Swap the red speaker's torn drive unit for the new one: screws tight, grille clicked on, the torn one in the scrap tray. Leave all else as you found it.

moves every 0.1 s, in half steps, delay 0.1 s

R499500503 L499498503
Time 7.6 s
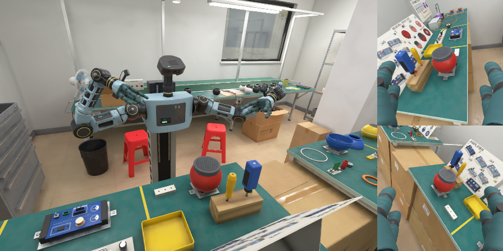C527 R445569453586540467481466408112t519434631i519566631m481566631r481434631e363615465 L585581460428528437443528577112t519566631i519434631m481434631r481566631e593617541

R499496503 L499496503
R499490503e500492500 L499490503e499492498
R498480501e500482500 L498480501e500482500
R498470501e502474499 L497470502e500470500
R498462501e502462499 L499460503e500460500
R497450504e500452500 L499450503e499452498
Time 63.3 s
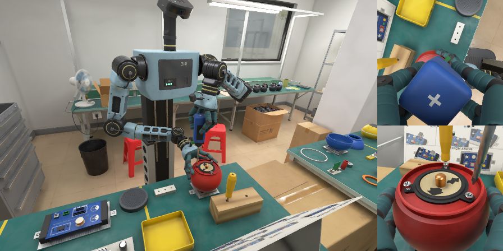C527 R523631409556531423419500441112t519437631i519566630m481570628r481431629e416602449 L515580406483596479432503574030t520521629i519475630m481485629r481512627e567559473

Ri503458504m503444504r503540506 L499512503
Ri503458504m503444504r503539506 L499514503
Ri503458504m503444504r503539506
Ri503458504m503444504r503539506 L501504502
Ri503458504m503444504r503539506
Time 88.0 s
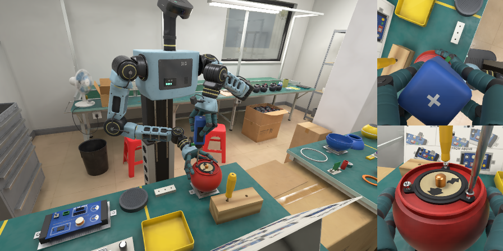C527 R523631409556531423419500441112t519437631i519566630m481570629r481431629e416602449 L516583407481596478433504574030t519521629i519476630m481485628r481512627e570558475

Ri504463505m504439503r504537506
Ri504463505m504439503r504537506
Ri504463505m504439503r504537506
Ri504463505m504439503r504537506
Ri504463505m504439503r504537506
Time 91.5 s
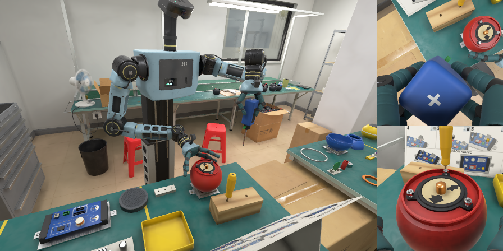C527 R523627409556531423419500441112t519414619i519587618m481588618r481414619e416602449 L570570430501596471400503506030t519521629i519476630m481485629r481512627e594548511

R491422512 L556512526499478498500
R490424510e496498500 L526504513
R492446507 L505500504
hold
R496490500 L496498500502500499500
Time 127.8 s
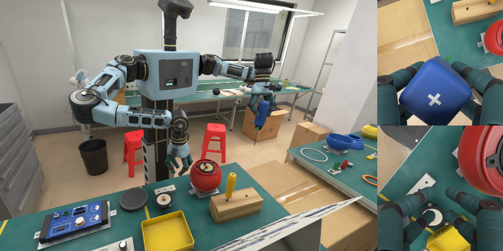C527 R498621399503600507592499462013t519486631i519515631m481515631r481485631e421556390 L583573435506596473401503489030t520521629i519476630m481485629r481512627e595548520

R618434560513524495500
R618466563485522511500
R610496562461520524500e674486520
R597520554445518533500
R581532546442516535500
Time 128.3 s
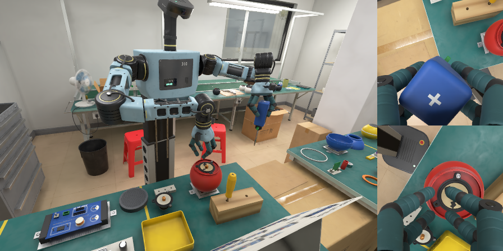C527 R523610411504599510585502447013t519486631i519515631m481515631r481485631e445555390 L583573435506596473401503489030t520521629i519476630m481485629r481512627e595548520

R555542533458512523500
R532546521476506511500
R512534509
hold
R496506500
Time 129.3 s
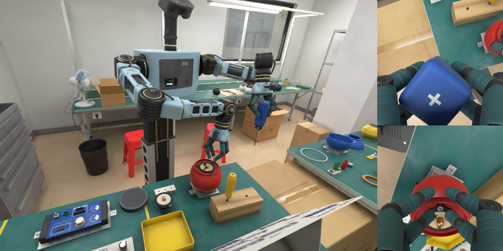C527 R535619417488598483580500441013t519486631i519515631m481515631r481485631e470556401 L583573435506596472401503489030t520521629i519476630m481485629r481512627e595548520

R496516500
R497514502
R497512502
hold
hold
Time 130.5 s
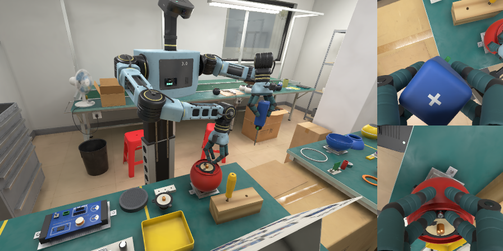C527 R535623417488598483580500441008t519488631i519513631m481514631r481487631e470557401 L583573435506596472401503489030t520521629i519476630m481485629r481512627e595548520

Rt500504500r500505500
Rt500504500i500495500m500499500r500501500
Rt500504500i500495500r500500499
Rt500501499i500497499m500495498r500505498
Rt500503498i500495497m500492497r500508497
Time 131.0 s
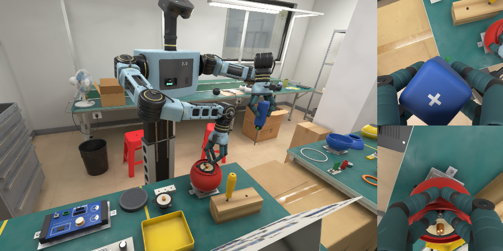C527 R535623417488598483580500441000t519493631i519507631m481512631r481489631e470557401 L583573435506596472401503489030t520521629i519476630m481485629r481512627e595548520

Rt500502498i500497497m500493498r500507498
Rt500502499i500497498r500506498
hold
hold
R497498502
R497490502
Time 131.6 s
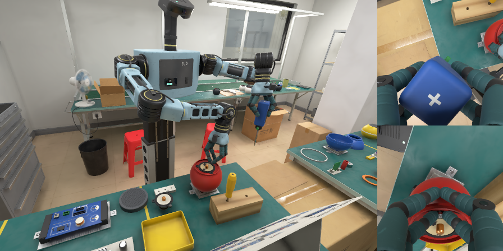C527 R535623417488598483580500441000t519494630i519507630m481511631r481490631e470557401 L583573435506596472401503489030t520521629i519476630m481485629r481512627e595548520

R497482502
R496470500500498500500i500497499m500494498
R493452499500492500500
R488434495500482500500
R468422484500464500500t500501500m500495498e468456467
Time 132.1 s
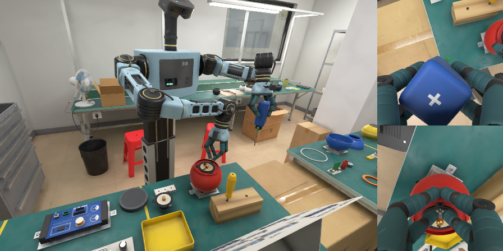C527 R535617417488598483582500443000t519494630i519507630m481511631r481489631e469555400 L583573435506596472401503489030t520521629i519476630m481485629r481512627e595548520

R447424470500448500500
R434448464500434500500i500498499r500505498
R431476463501426502500
R430498461499422503500
R427510460499420503500
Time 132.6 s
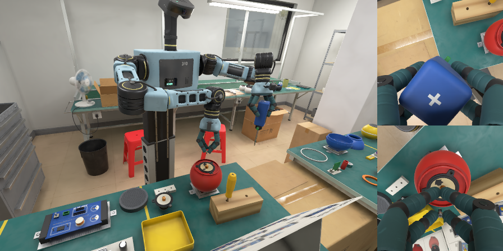C527 R524605410497598480598499483000t519493631i519507630m481511631r481489631e457548392 L583573435506596472401503489030t520521629i519476630m481485629r481512627e595548520

R423516456499420503500
R416522453501422502500
R413526450500422500500e379484492
R414528452500422500500
R416530453500420500500
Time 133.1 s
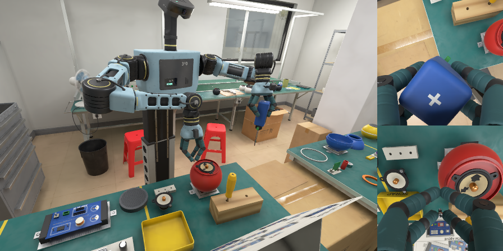C527 R508610400509598481591500541000t519493631i519507630m481511631r481489631e433545387 L583573435506596472401503489030t520521629i519476630m481485629r481512627e595548520

R419534454501420502500
R416540453499420503500
R414546449498422501500
R414552449500422500500 Lt499478490i501536483m500527484r500477487
R415556451500422500500
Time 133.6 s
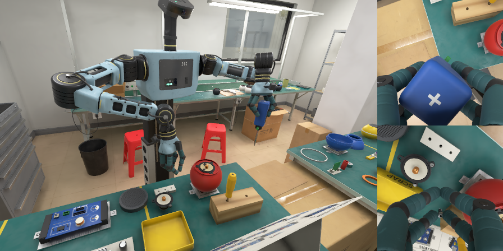C527 R490618389518598489552500585000t519493631i519507630m481511631r481489631e409544391 L583573435506596472401503489030t520521629i519476630m481485629r481512627e595548520

R418560452500420500500
R422560454497420499500
R430558457497420499500
R438556463498424501500
R453554474498446501500
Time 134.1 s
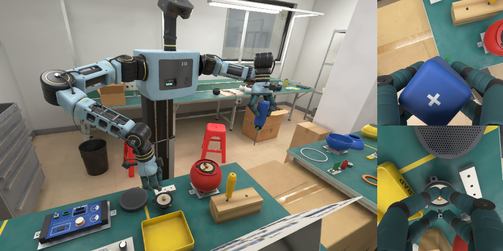C527 R474631379521598501496500600000t519493631i519507630m481511631r481489631e396544397 L582573435506596473401503489029t520521629i519475631m481485628r481512627e595548520

R467550482498470501500
R482534492
hold
R497504502
hold
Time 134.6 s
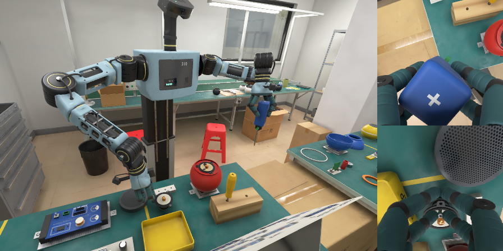C527 R468639375520598505477500597000t519493631i519507630m481511631r481489631e396546398 L582573435506596473401503489029t520521629i519475631m481485628r481512627e595548520

hold
hold
hold
R501498502
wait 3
R501506502
R502512503e512502493
R500514504e512502493
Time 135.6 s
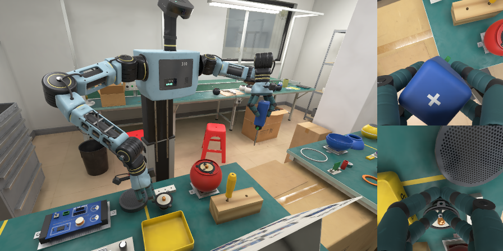C527 R469640375520598505477500597000t519493631i519507630m481511631r481489631e397546397 L582573435506596473401503489029t520521629i519475631m481485628r481512627e595548520

R500510504e510502494
R500508504e507502496
R499506503
R499506503
R497506504
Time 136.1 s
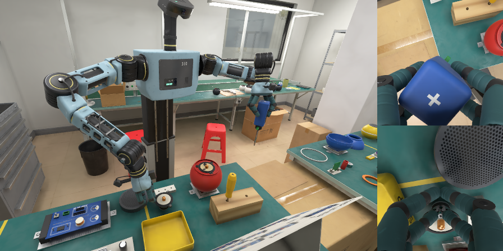C527 R469642375520598505477500597000t519493631i519507630m481511631r481489631e398546397 L583573435506596473401503489029t520521629i519475631m481485628r481512627e595548520

R499506503
R499506503
hold
hold
hold
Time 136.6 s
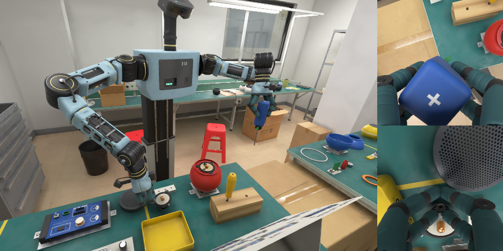C527 R469644376520598505477500597000t519493631i519507630m481511631r481489631e399547396 L583573435506596473401503489029t520521629i519475631m481485628r481512627e595548520

hold
hold
hold
hold
hold
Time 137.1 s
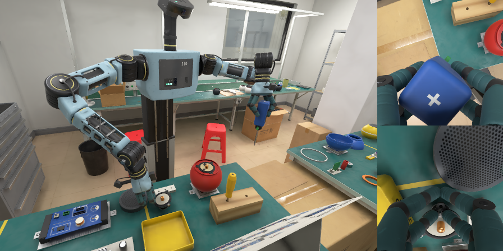C527 R469644376520598505477500597000t519493631i519507630m481511631r481489631e399547396 L583573435506596473401503489029t520521629i519475631m481485628r481512627e595548520

hold
hold
hold
R501498502
R502498503
R504498503
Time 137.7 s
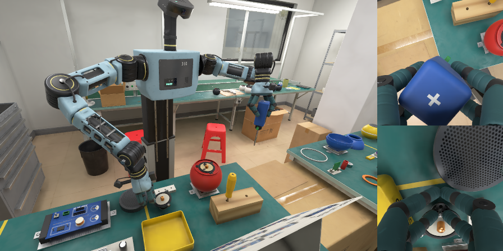C527 R469644376520598505477500597000t519493631i519507630m481511631r481489631e399547396 L583573435506596473401503489029t520521629i519475631m481485628r481512627e595548520

R502496503
R502496503
R502492503
R501488502
R499484503
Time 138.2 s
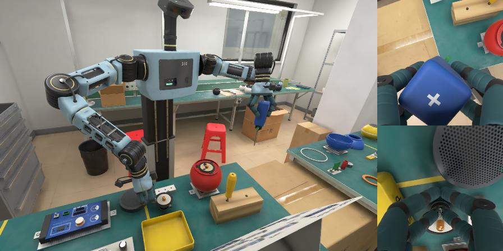C527 R470643376520598505477500597000t519493631i519507630m481510631r481489631e399547396 L583573435506596473401503489029t520521629i519475631m481485628r481512627e595548520

R499482503
hold
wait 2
R498498501
Lt498478491i501536483m501527484r501477487
R498498501501500497500 Li501536483m501527484r501477487
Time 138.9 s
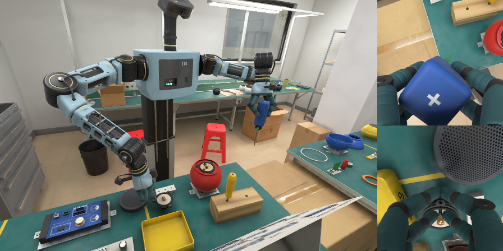C527 R470641376520598505477500597000t519493631i519507630m481510631r481489631e398546397 L583573435506596473401503489029t520521629i519475631m481485628r481512627e595548520

R497502502503498489500 Li501536483m501527484r501477487
R494504501507494480500 Li501536483m501527484r501477487
R491508500508492473500 Lt499478491i501536483m501527484r501477487
R491508500507490471500 Li501536483m501527484r501477487
R491508500507490471500 Li501536483m501527484r501477487
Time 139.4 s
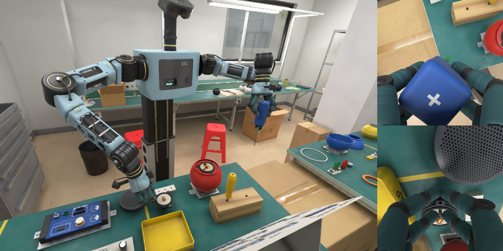C527 R470641376531595509474499596000t519493631i519507630m481510631r481489631e396546398 L583573435506596473401503489030t519521629i519475631m481484629r481512627e595548520

R495506498507492471500 Li501536483m501527484r501477487
R496504497504494479500 Li501536483m501527484r501477487
Li501536483m501527484r501477487
Li501536483m501527484r501477487
Li501536483m501527484r501477487
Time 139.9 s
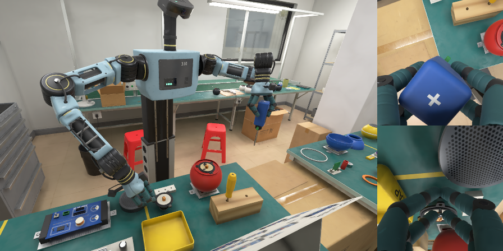C527 R469643375544588515469500595000t519493631i519507630m481510631r481489631e393547400 L582573435506596473401503489030t520521629i519475631m481485629r481512627e595548520

Li501536483m501527484r501477487
Li501536483m501527484r501477487
Li501536483m501527484r501477487
Li501536483m501527484r501477487
R497502504 Li501536483m501527484r501477487
R497504504 Li501536483m501527484r501477487
R497506504 Li501536483m501527484r501477487
Li501536483m501527484r501477487
R499502503 Li501536483m501527484r501477487
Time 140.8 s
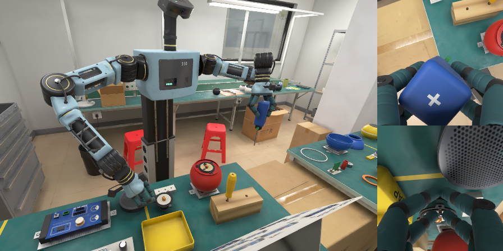C527 R469643375544588515469500595000t519493631i519507630m481510631r481489631e393547400 L582573435506596473401503489030t520521629i519475631m481485629r481512627e595548520

Li501536483m501527484r501477487
Li501536483m501527484r501477487
Li501536483m501527484r501477487
Li501536483m501527484r501477487
Li501536483m501527485r501477487
R498500501 Li501536483m501527485r501477487
Li501536483m501527484r501477487
R498502501 Li501536483m501527484r501477487
R499502503 Li501536483m501527484r501477487
R499502503 Li501536483m501527484r501477487
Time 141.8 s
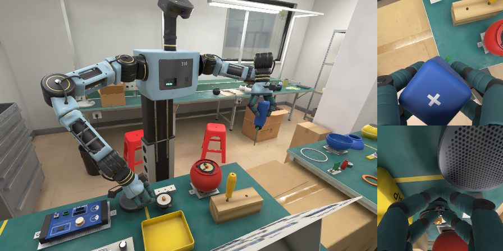C527 R469644375544588515469500595000t519493631i519507630m481510631r481489631e394548400 L582573435506596473401503489030t520521629i519475631m481485629r481512627e595548520

R499502503 Li501536483m501527484r501477487
Li501536483m501527484r501477487
Li501536483m501527484r501477487
Li501536483m501527484r501477487
Li501536483m501527484r501477487
Li501536483m501527484r501477487
Rt500500499m500496499r500504499 Li501536483m501527484r501477487
Rt500497500i500502500m500499499r500501499 Li501536483m501527484r501477487
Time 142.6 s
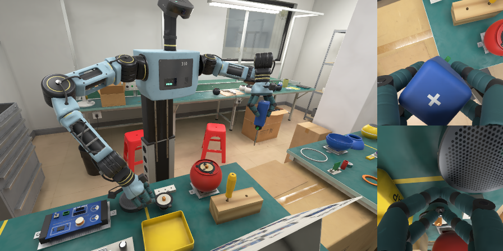C527 R469645375544588515469500595000t519493631i519507630m481510631r481489631e394548400 L582573435506596473401503489030t520521629i519475631m481485629r481512627e595548520

Rt500493501i500506501m500503500r500497500 Li502536483m501527484r501477487
Rt500493501i500507501m500504500r500496500 Li502536483m501527484r501477487
Rm500504500 Li502536483m501527484r501477487
Rm500502500 Li502536483m501527484r501477487
Ri500502500 Li502536483m501527484r501477487
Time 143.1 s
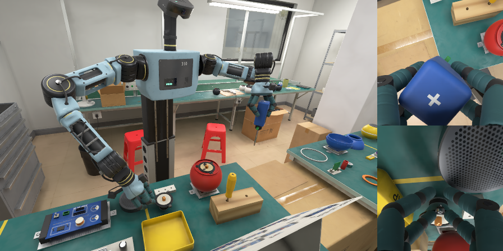C527 R469645375544588515469500595010t519486631i519513631m481514631r481486631e394548400 L582573435506596473401503489030t520521629i519475631m481485629r481512627e595548520

Li502536483m501527484r501477487
Li502536483m501527484r501477487
Li502536483m501527484r501477487
Li502536483m502527484r501477487
Li502536483m502527484r501477487
Li502536483m502527484r501477487
Li502536483m502527484r502477487
R499492503t500495500i500505500m500505500r500495500 Li502536483m502527484r502477487
R499478503 Li502536483m502527484r502477487
R503462505502506503500i500504500 Li502536483m502527484r502477487
R511446508503516510500 Li502536483m502527484r502477487
R521442513505530520500 Li502536483m502527484r502477487
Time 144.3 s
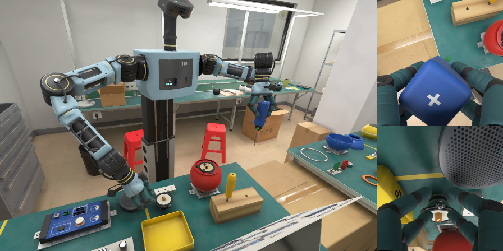C527 R469642375544589514470500595021t519481631i519519631m481519631r481481631e393547400 L582573435506596473401503489030t520521629i519475631m481485629r481512627e595548520

R532446516507546533500 Li502536483m502527484r502477487
R539452520507556542500 Li502536483m502527484r502477487
R543454519507562544500e553492463 Li502536483m502527484r502477487
R545456518508564546500e570492456 Li502536483m502527484r502477487
R545456518508566546500 Li502536483m502527484r502477487
